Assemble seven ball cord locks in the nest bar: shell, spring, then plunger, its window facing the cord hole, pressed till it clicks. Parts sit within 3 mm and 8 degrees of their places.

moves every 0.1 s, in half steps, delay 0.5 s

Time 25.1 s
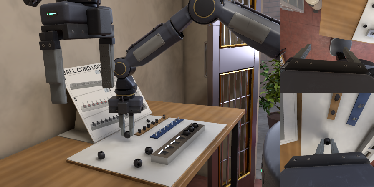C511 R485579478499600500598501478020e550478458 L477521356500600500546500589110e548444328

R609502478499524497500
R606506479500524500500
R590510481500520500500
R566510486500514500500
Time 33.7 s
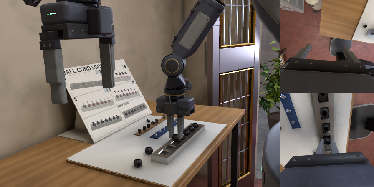C511 R524582459500600500585500447020e565458448 L477521356500600500546500589110e548444328

hold
hold
R503470499
R501444498500498500500e535472499
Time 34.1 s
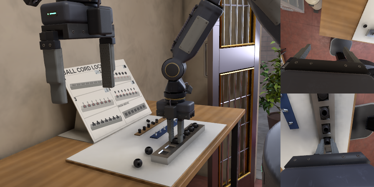C511 R524584459500600500585500447027e565459448 L477521356500600500546500589110e548444328

R494450498500486500500e528478505
R487476495500470500500e509494510
R475492492500452500500
R468492489500436500500
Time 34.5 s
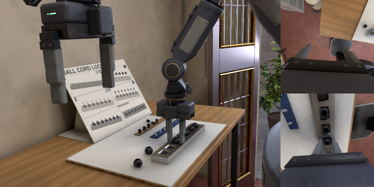C511 R524582460500600500585500447031e566458448 L477521356500600500546500589110e548444328

R467492486500430500500
R467494486500428500500
R467496486500428500500
R467498486499428502500
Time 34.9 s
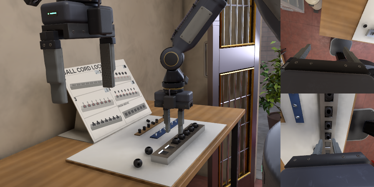C511 R521575458500600500594500466031e569455450 L477521356500600500546500589110e548444328

R467500486499430502500
R465502485499428502500
R465504485502428501500
R467508486502432501500
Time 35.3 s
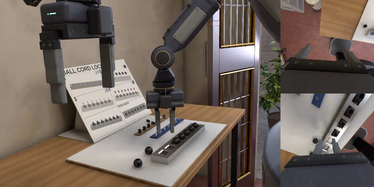C511 R513574455500600500599500516031e567458453 L477521356500600500546500589110e548444328

R474518489500444500500
R482526492500460500500
R491518496499478502500
R498506499499492502500
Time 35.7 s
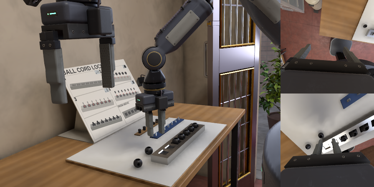C511 R506575453500600500578500563031e563462456 L477521356500600500546500589110e548444328

hold
hold
R504516500500498500500
R504532500
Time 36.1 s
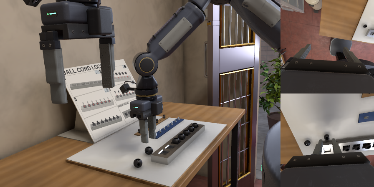C511 R501579451500600500555500584031e559467458 L477521356500600500546500589110e548444328

R504536500
R502526501
R504516502
R502508501
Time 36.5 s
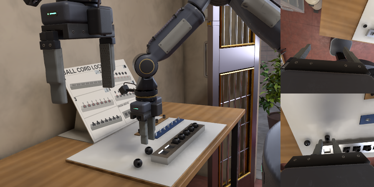C511 R501580451500600500554500584031e558467458 L477521356500600500546500589110e548444328

hold
hold
R502498501500498500484
hold
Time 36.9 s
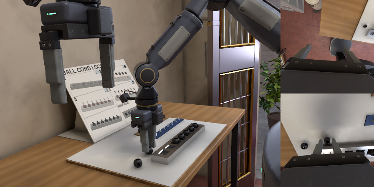C511 R502586451500600500553500585031e556471458 L477521356500600500546500589110e548444328

R502498501500500500500
hold
hold
hold
hold
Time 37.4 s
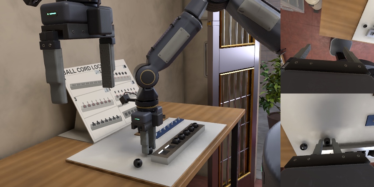C511 R502586451500600500553500585031e555471458 L477521356500600500546500589110e548444328

R503500499500500500494
hold
hold
hold
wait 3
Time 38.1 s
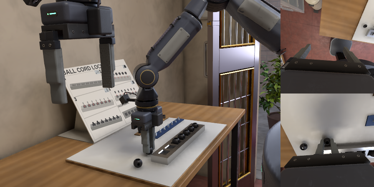C511 R502586451500600500553500585020e555471458 L477521356500600500546500589110e548444328

hold
R504472502
R504444500500498500500
R507438499500486500500
R513454499500470500500
R521474502500450500500
R525486502500436500500
R528492501500428500500
R529494499500426500500
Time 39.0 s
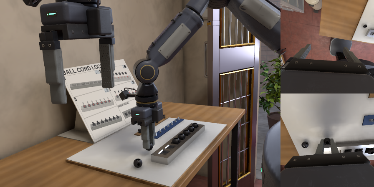C511 R502579451500600500552500585020e560466458 L477521356500600500546500589110e548444328

R529496499500426500500
R529498499500428500500
R529500499500430500500
R530504500500428500500e515506532
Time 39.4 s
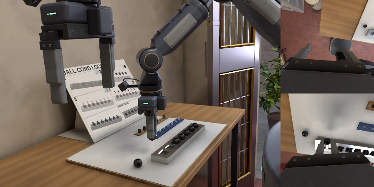C511 R506574451500600500517500599020e564464463 L477521356500600500546500589110e548444328

R530506501500426500500
R526506500500430500500
R522506498500444500500
R518508499500458500500
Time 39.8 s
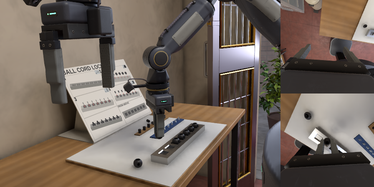C511 R511574450500600500465500594020e568463468 L477521356500600500546500589110e548444328

R510506502500478500500
R504502500
R503500499500498500500
hold
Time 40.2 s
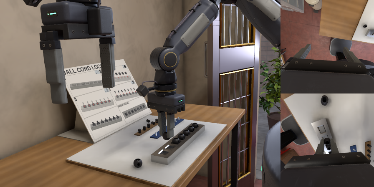C511 R517575450500600500424500564020e570464474 L477521356500600500546500589110e548444328

hold
R502514501
R501528503
R501532503
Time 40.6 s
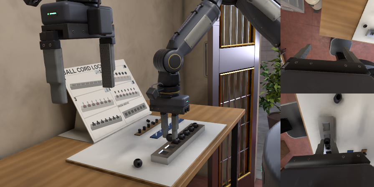C511 R518576450500600500415500553020e571465475 L477521356500600500546500589110e548444328

R502526501
R503516499
R503508499500500500511
hold
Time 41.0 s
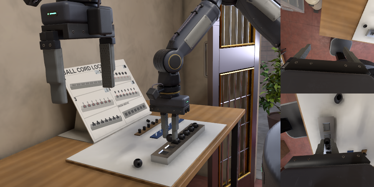C511 R518579450500600500415500553020e569466475 L477521356500600500546500589110e548444328

hold
hold
hold
hold
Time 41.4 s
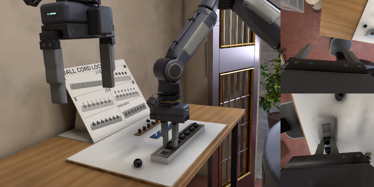C511 R518583450500600500415500553020e567468475 L477521356500600500546500589110e548444328

R502470501
R501444498499502502500
R486448486499516502500
R468472472500532500500
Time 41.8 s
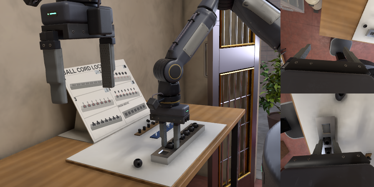C511 R518584450500600500415500553031e567468475 L477521356500600500546500589110e548444328

R445488455501552498500
R428492444500568500500
R421498435500576500500
R424506438500572500500
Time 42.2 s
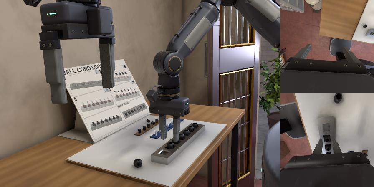C511 R517576450499600500418500557031e570464474 L477521356500600500546500589110e548444328

R437518448500560500500
R453528461499546502500
R476522479499526502500
hold
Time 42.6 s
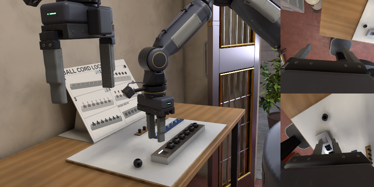C511 R503574439500600500450500587031e561467463 L477521356500600500546500589110e548444328

hold
hold
hold
hold
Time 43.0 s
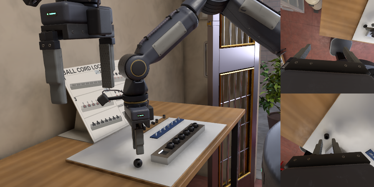C511 R493579430500600500482500598031e552474453 L477521356500600500546500589110e548444328

R504516502
R506532502502502501500
R506536502
R504526500
R502516501
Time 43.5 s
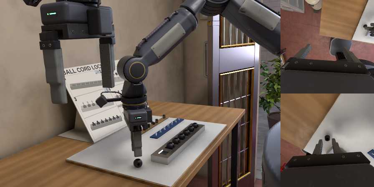C511 R493579430500600500482500598031e552474453 L477521356500600500546500589110e548444328

R502508501
hold
hold
R502498501500500500484
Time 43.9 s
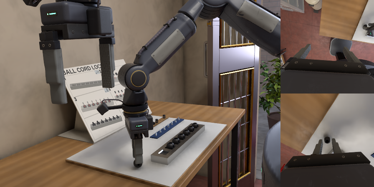C511 R493585430500600500483500598031e550476452 L477521356500600500546500589110e548444328

hold
hold
hold
hold
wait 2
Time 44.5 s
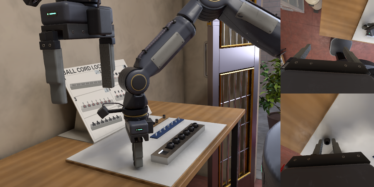C511 R493586430500600501483499598031e549477452 L477521356500600500546500589110e548444328

R504500502500500500494
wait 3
R502498501
R502482501
R502456501
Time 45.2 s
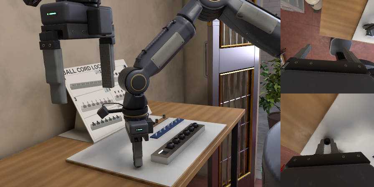C511 R493586430500600500483500598020e549477452 L477521356500600500546500589110e548444328

R509440504499492502500
R521444511500476500500
R537462520500456500500
R551478528498438499500
R561492536498428499500e536482558
R566500538500424500500e536488558
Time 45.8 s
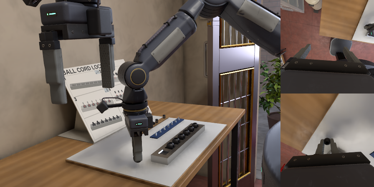C511 R494579431500600500481499598020e552473453 L477521356500600500546500589110e548444328

R560508533500432500500
R546512525500446500500
R530510517501464498500
hold
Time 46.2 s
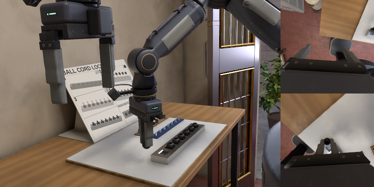C511 R503574436500600500443500582020e560467462 L477521356500600500546500589110e548444328

hold
hold
R502516501
R502530501
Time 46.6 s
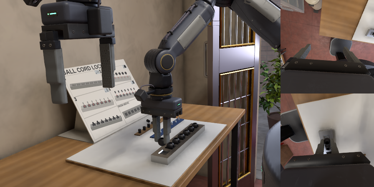C511 R513576442500600500416500554020e565466470 L477521356500600500546500589110e548444328

R503534499
R503526499501500503500
R502516501
R502508501500500500511
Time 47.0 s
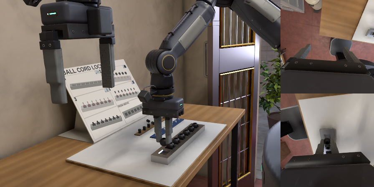C511 R513577442500600500415500553020e564467470 L477521356500600500546500589110e548444328

hold
hold
hold
hold
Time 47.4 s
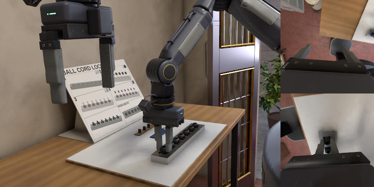C511 R513583442499600500415499553020e562469469 L477521356500600500546500589110e548444328

hold
hold
hold
R503468499
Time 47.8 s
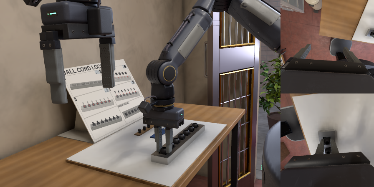C511 R513584442500600500415500553030e561470469 L477521356500600500546500589110e548444328

R501444503500502500500
R500452515499514502500
R500482532500530500488
R500496552500548500500
R498494566500564500500
R496492576500572500500
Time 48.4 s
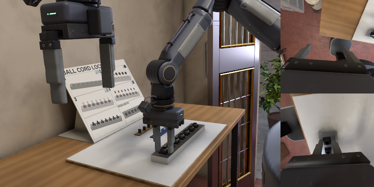C511 R513580441500600500415500553031e564467469 L477521356500600500546500589110e548444328

R496492576500572500500
R497496575500572500500
R497498575500572500500
R496500576500572500500
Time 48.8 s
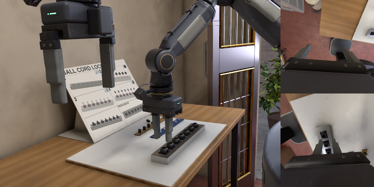C511 R512576449500600500431500573020e568465471 L477521356500600500546500589110e548444328

R496502576499572502500
R497506575502574501500
R497508570502570501500
R495520559500556500500
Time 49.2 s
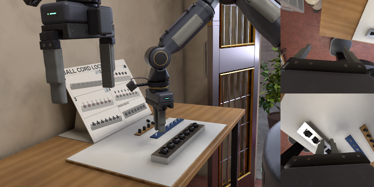C511 R511575465500600500477500597019e570465474 L477521356500600500546500589110e548444328

R499530545500542500500
R501524524500522500500
hold
hold
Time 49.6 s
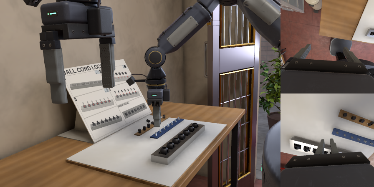C511 R510576481500600500529500596019e569466476 L477521356500600500546500589110e548444328

hold
hold
hold
hold
